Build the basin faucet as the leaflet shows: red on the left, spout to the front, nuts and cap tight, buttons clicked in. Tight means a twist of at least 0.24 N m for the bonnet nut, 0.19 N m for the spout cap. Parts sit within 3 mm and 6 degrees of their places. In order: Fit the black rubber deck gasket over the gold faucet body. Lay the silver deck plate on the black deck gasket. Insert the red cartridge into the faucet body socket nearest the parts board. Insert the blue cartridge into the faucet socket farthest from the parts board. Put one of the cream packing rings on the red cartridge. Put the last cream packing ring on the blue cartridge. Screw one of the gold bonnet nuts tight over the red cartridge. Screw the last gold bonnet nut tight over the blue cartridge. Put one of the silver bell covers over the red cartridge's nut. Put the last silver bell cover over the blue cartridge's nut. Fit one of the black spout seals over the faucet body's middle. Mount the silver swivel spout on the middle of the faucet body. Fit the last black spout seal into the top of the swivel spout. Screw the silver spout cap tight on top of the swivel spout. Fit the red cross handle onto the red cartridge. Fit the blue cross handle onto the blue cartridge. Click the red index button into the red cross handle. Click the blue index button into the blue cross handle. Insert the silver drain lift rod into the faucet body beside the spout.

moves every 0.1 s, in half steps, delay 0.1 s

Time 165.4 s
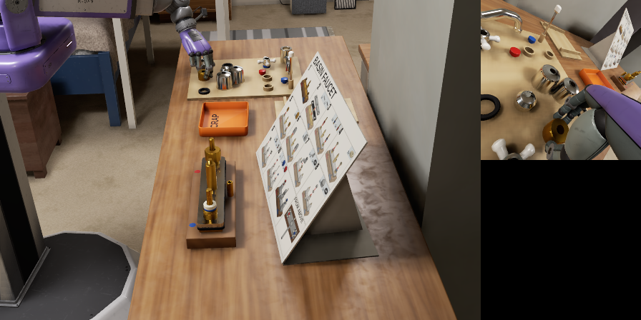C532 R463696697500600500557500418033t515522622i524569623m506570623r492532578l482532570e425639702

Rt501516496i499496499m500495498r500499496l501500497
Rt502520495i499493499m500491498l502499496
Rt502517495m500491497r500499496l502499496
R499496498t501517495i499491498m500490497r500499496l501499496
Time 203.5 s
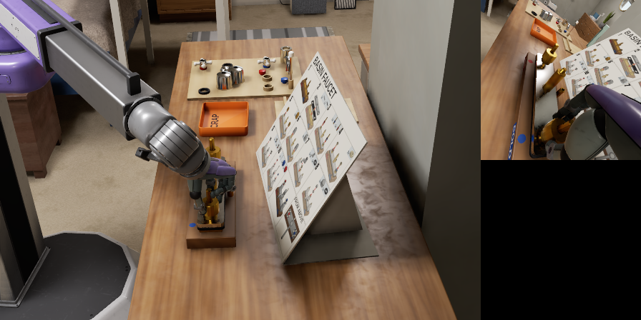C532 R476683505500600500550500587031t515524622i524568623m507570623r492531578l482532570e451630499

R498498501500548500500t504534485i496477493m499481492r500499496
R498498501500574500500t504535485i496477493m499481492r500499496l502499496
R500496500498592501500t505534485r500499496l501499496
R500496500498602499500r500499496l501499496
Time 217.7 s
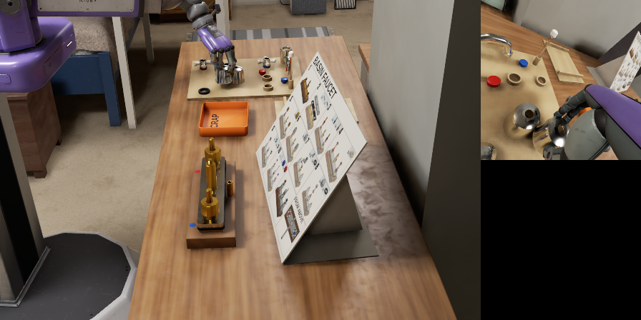C532 R479687680500600500570500429040t515516622i524572623m507572623r492528568l484530558e435632686

Rt501520495i499491498m499490497
Rm500490497r500500497
hold
R502486493
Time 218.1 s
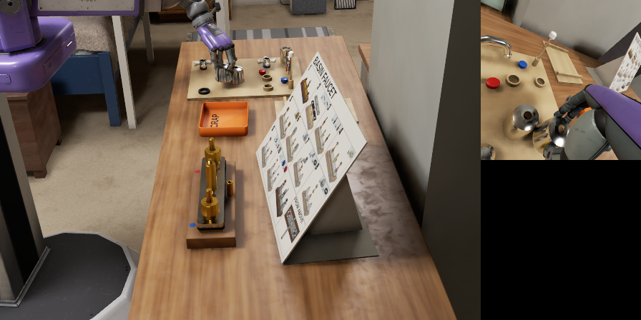C532 R479686680500600500570500429040t515517622i524572623m506572623r492528565l483531556e435631686

R505464480500498500500
R514450454
R524452425500498500500
R535462403500498500500
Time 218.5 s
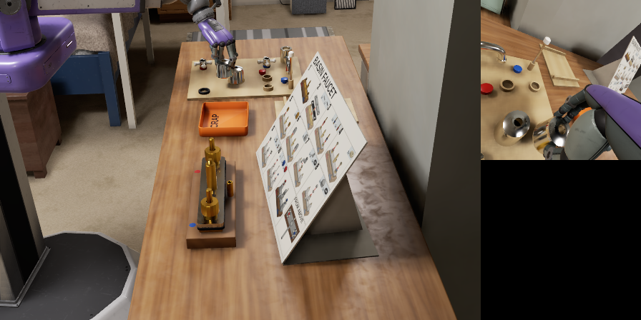C532 R480680677500600500571500429040t515517622i524572623m506572623r492528564l483531556e436626682

R538472392500498500500
R537478390500498500500
R537480388500498500500
R535480388
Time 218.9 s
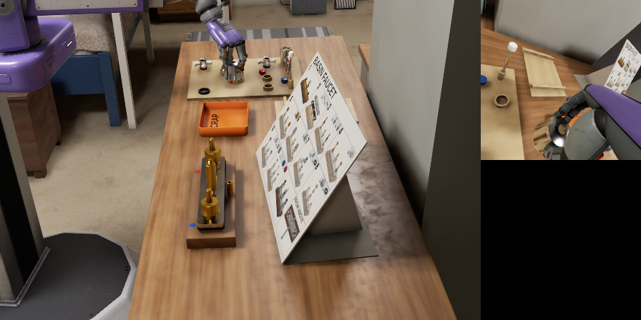C532 R488674656499600500572501430040t515517622i524572623m506572623r492528564l483531556e442621665

R532480387499498498500
R528478386499496498500
R519478384
R510478383498498501500
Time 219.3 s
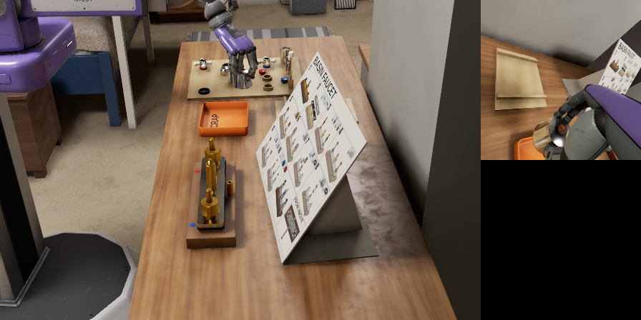C532 R495670634499600501573501432040t515517622i524572623m506572623r492528564l483531556e447618647

R504478382498498501500
R496478385t502519496i498490499
R488478383499498498500
R478480386499498498500
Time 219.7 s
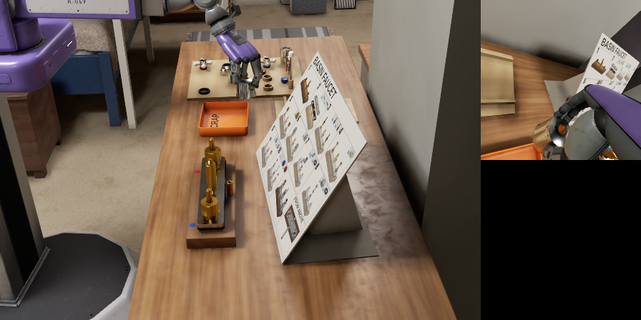C532 R496666611498600501574502433040t515517622i524572623m506572623r492528564l483531556e449615628

R470478386498496501500
R463478390
R455478394498498501500
R453478393
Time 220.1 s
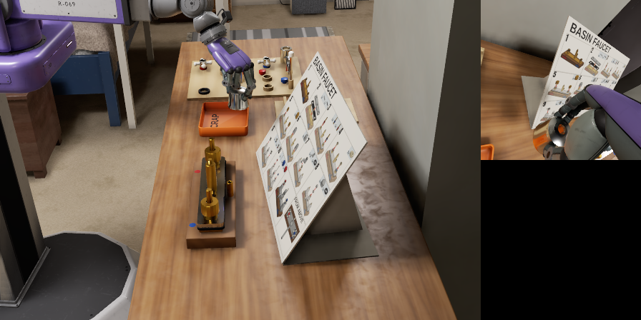C532 R491662588498600501576502435040t515517622i523572623m506572623r492528564l483531556e444612609

R452478395500498500500
R454486397500498500500
R455498400500498500500
R463520421498498501500
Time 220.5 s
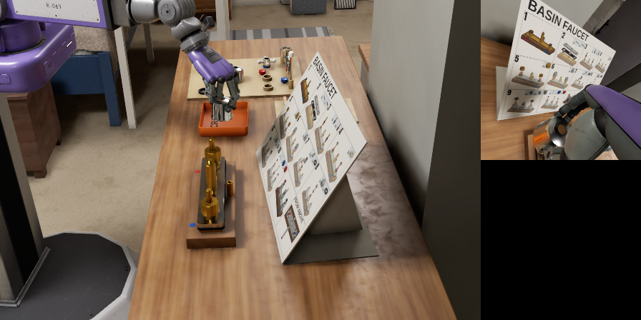C532 R482659567498600501577502436040t515517622i523572623m506572623r492528564l483531556e436609592

R479544454
R491554484
R498550499
R498534501
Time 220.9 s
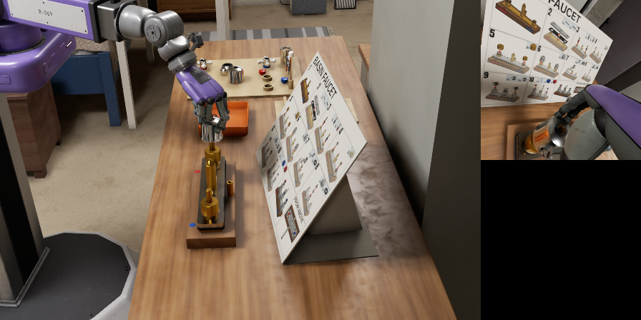C532 R477666556498600501578502437040t515517622i523572623m506572623r492528564l483531556e432615583

hold
hold
hold
hold
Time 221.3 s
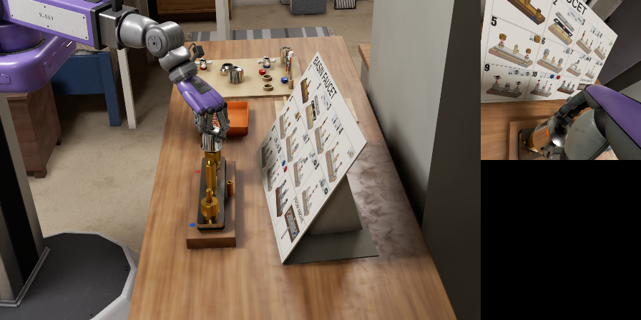C532 R477670556498600500577502437040t515517622i523572623m506572623r492528564l483531556e432618583

hold
R499498502
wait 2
R500500500
hold
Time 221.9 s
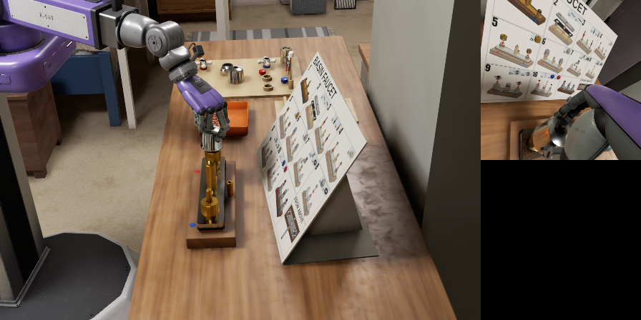C532 R477670556498600500577502437040t515517622i523572623m506572623r492528564l483531556e432618583

hold
R498502499501500498500
R498508499501500496500
R498512499
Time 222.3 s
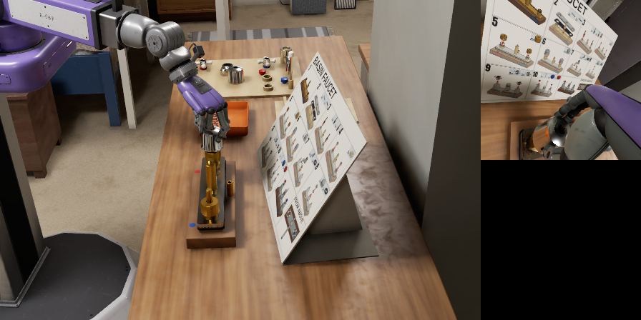C532 R477671556499600501577501437040t515517622i523572623m506572623r492528564l483531556e432619583

R498512501499500498500
R500512500
R500514500
R499514498
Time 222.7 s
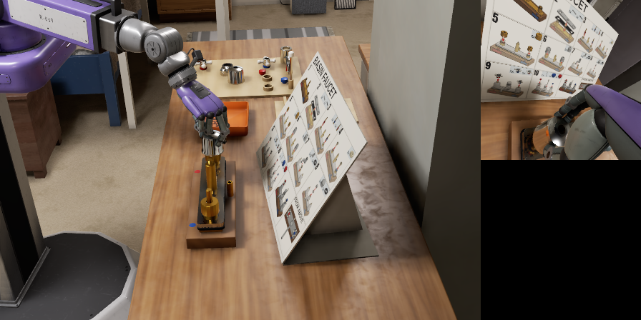C532 R477674556500600500577500437040t515517622i523572623m506572623r492528564l483531556e431621583

R498512499
R498512501
R498510501
R500506500
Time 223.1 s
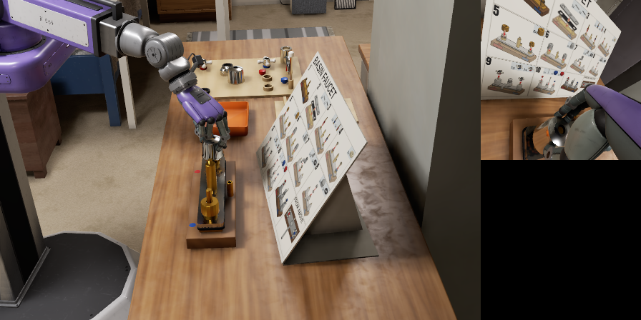C532 R477677556500600501577500437040t515517622i523572623m506572623r492528564l483531556e431624583

hold
hold
Rt500519496
hold
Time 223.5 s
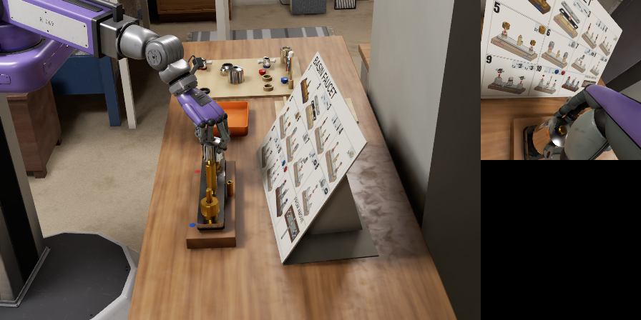C532 R477678556500600500577500437040t515517622i523572623m506571623r492528564l483531556e432624583

R498504501
R498514501
R498520501
R499520498
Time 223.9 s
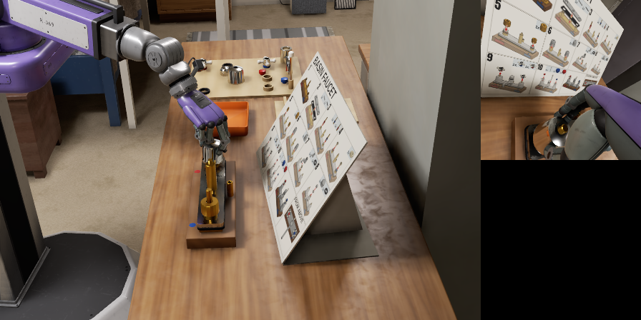C532 R477680556500600501577500437040t514517622i523572623m506572623r492528564l483531556e431626583

R499514498
hold
hold
R498500501500502500500t501515497i500493499m500493498
Rt500505499i500498499m500498499r500500499
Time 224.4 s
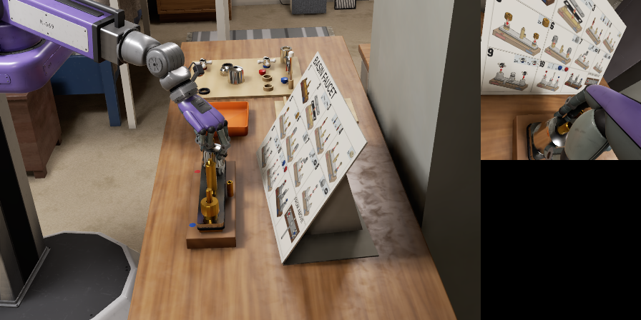C532 R477682556500600500577500437040t514517622i523572623m506571623r492528564l483531556e432628583

Rt500499500i500501500m500501500r500499500l501500500
R500498500500498500500r499500500l500500499
R500484500t500499500i499500500r500500499l499500500
R500466500t500499500i500501500m500501500l500500501
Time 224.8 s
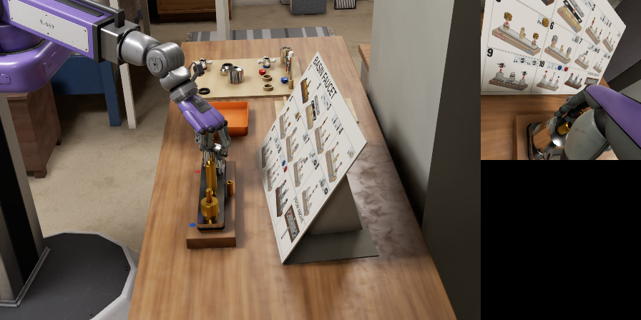C532 R477682556500600500577500437044t514515622i524573623m506573623r492528565l483531556e432628583

R498452501t500497500i500503500m500503500l500500501
R498448501t500495500i500508500m500508500r500500503l501500504
R498456501i500509500m500508500r500501506l500500506
R499468498t501499500i500506500l500500509
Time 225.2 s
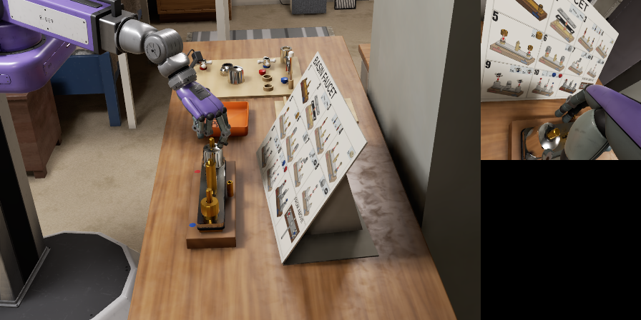C532 R477673556501600500577500437053t514511622i523579623m506579623r492528566l483531558e431622583

R499482498t501502500r499502508l500500505
Rm500501500l500500505
Rr499502505l500500504
Rr500501503l500502506
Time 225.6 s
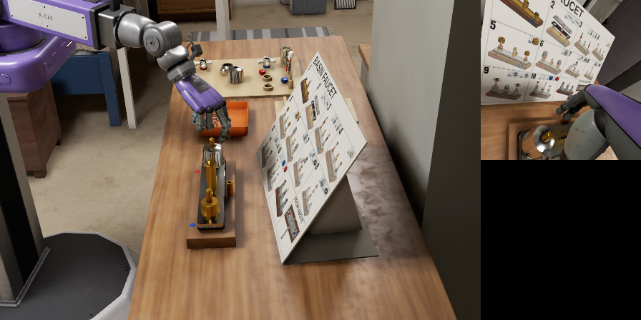C532 R477670555500600500577500437056t515512622i523583623m506582623r491530575l482531566e431618583

Rr500501502l500502504
R503494512l500501502
R509484531500498500500l500500501
R517482562500496500500l500500501
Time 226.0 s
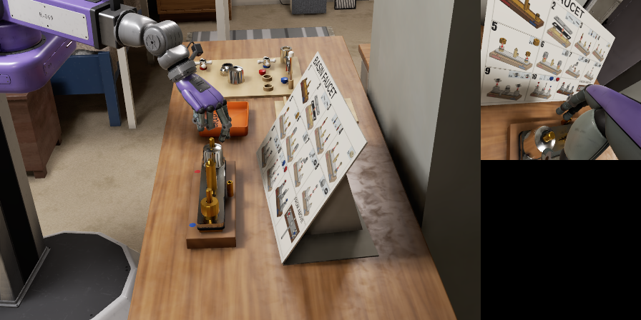C532 R477669557500600500577500437055t515512622i523583623m506582623r491531578l482532570e431618584

R526492590500496500500
R531504610500494500500
R532508614500494500500
R532508614500494500500
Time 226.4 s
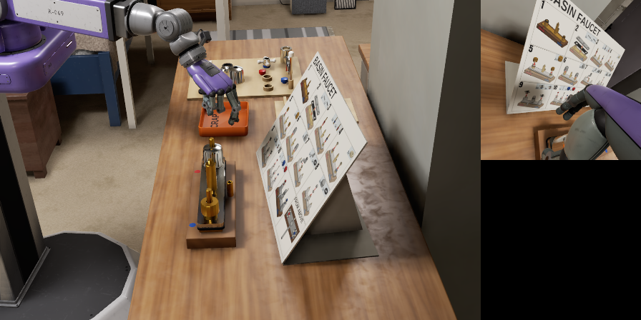C532 R483668575500600500580500439055t515512622i523583623m506582623r491532578l482532570e434617597

R533508615502494499500
R528508615502494499500
R525508618502494499500
R523508616502494499500
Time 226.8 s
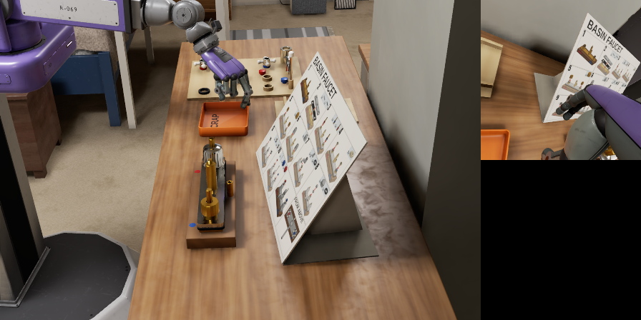C532 R489670599500600500582500442055t515512622i523583623m506582623r491532578l482532570e439618615

R519508617502492499500
R514508617
R508508616502494499500
R504508617502494499500
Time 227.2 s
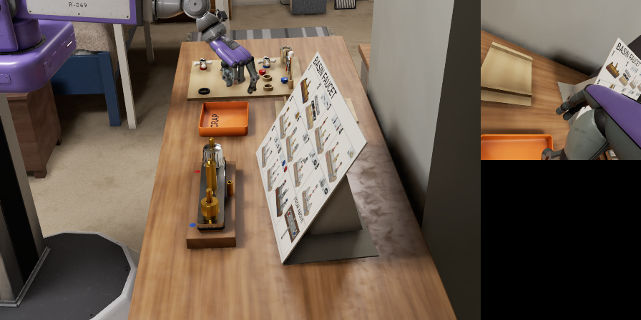C532 R493672623500600500584499446055t515512622i523583623m506582623r491532578l482532570e442620633

R500508618502492501500
R496508618501492502500
R494508618
R490508617502494499500
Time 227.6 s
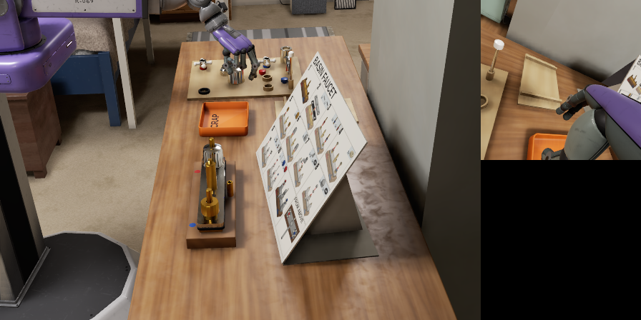C532 R493674647500600499586500450055t515512622i523583623m506582623r491532578l482532570e442621651

R487508616502494499500
R485508615502494501500
R486506618502494501500
R485512610502494499500
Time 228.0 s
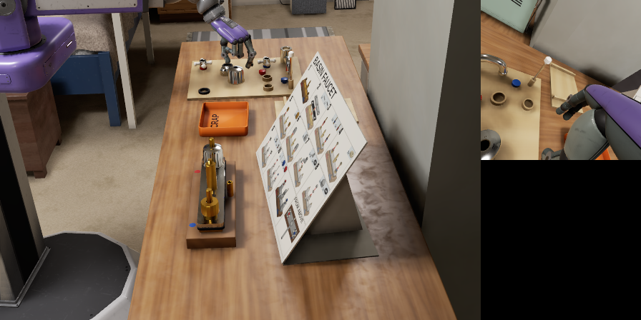C532 R490676671500600499588500453055t515512622i523583623m506582623r491532578l482532570e441623670

R487524601502494499500
R490534574
R494540539
R498532513502498501500
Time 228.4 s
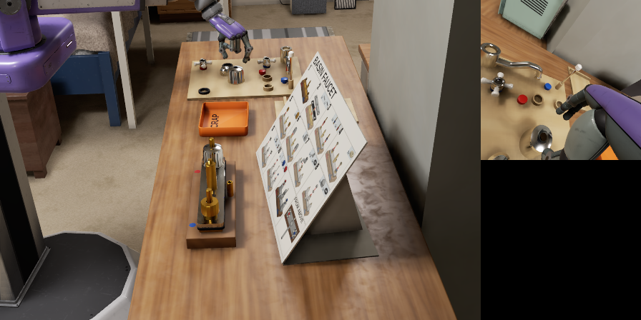C532 R488681689500600499589499455055t515512622i523583623m506582623r491532578l482532570e439627686

R499516502
hold
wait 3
R499498496
hold
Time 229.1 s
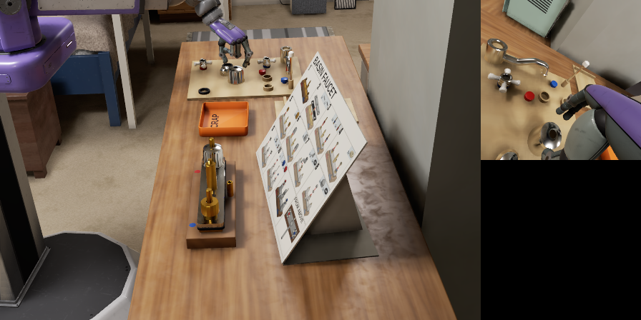C532 R488685690500600500590500456055t515512622i523583623m506582623r491532578l482532570e440630687

R499498496
hold
hold
hold
R499514498
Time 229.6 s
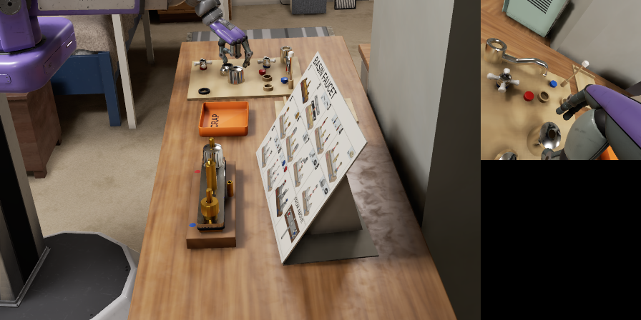C532 R488685690500600500590500456055t515512622i523583623m506582623r491532578l482532570e440630687

R499530498
R499538498
R498532499
R498518499
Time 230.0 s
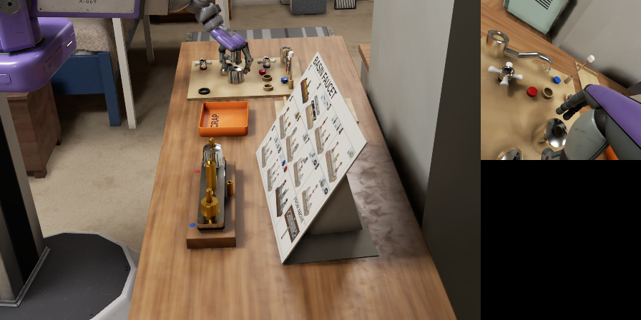C532 R488691690500600500590500456055t515512622i523583623m506582623r491532578l482532570e440634687

hold
hold
hold
R499498498499502498500t500504500i500498500m500497500
Rt500505500i500497500m500495500
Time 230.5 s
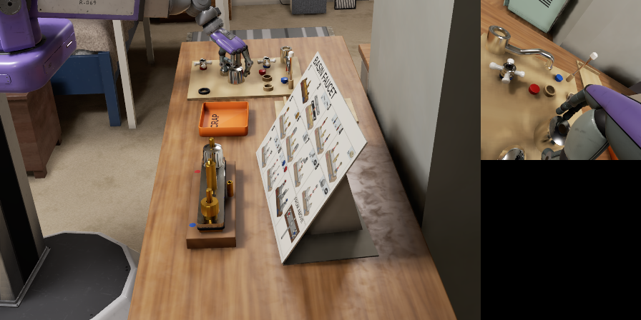C532 R488692690500600500590500456055t515512622i523583623m506582623r491532578l482532570e440636687

R499498498500500500500i500497500m500495500
Ri500497500m500495500
Ri500497500m500495500
Rt500502500i500497500m500495500
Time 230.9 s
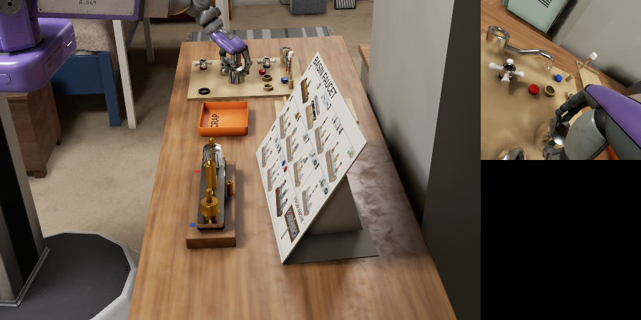C532 R488692690500600500590500456046t515517622i523579623m506576623r491532578l482532570e440636687

Ri500496500m501500500
Rt500498500i500494500m500501500
Ri500493500
Rt500502500i500498500m500499500
Rt500510498i500496499m500495499r500499498l500500499
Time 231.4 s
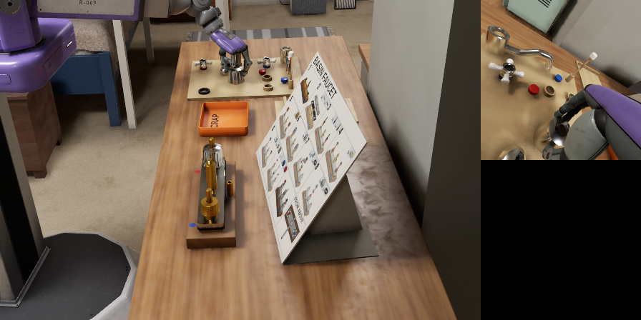C532 R488692690500600500590500456045t515515622i524573623m506576623r491532578l482532570e440636687

Rt501518497i499494499m500492498r500499496l501499497
Rt501520495i499490498m499491497l502499496
Rt502518496r500499496l502500496
Rt501516497m500491498r500499496l502500496
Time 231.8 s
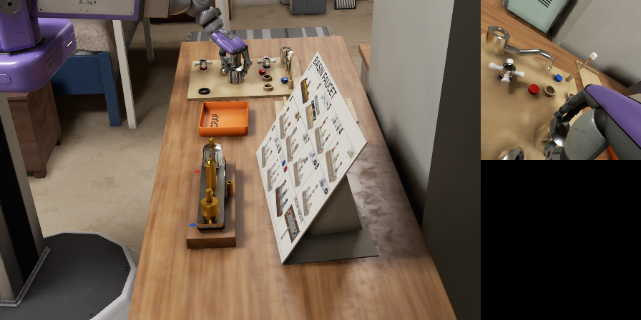C532 R488692690500600500590500456040t515518622i524573623m506574623r491531576l483531567e440636687

R498496499t501513498i499492499m500493499r500499496l501499496
R498484499r500499496l501499496
R499472498r500499496l500499496
R499466498r500499496
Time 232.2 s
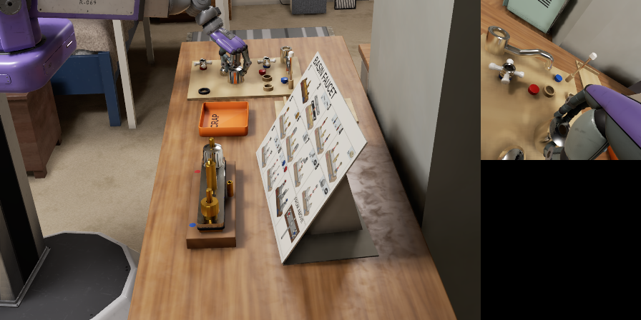C532 R488691690500600500590500456040t515518622i524572623m506573623r492529572l484530562e440636687

R499470498r500499496l500500498
R498482499t502516497i499492499m500493498r500499496l500501499
Rt502518496i499491499m500492498r500500496l500501499
Rt502520495i499490498m500491497l500501499
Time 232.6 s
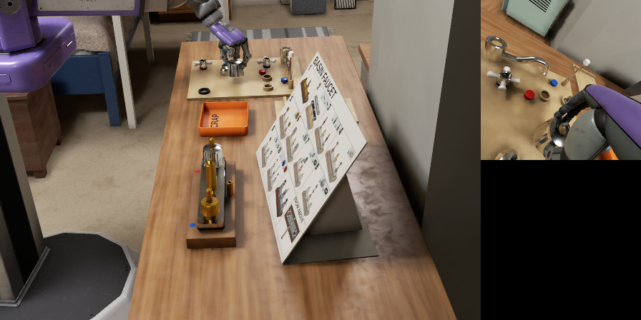C532 R488686690500600500590500456040t515518622i524572623m506573623r492528567l483530558e439631687

Rr500500497
Rr500500497
R500484492
R502462477
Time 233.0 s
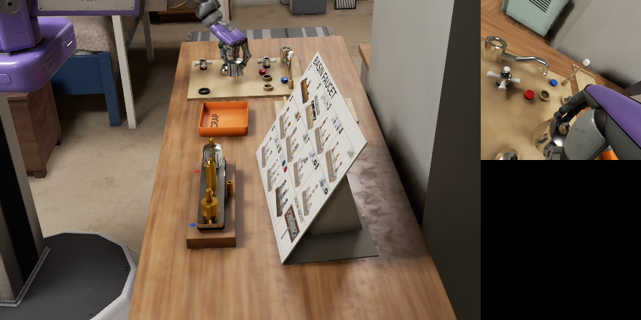C532 R488686690500600500590500456040t515518622i524572623m506573623r492528565l483531556e439631687

R504450447
R506454413500502500500
R508466390500504500500
R507478379
